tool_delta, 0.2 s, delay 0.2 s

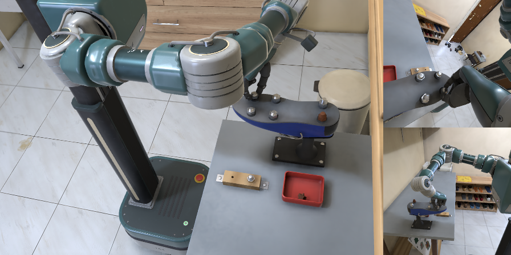R 50 693 630, 1 100 -2, -88 0 -47, 5, tips 15 33 124, 16 60 126, 7 45 63, -10 42 56, -22 41 51. Base. Camera 896, -12 78 61, 99 16 0

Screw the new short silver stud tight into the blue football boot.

R501500500500499608495t504516495i502487495m500499501r500500500l501500500 B500500500
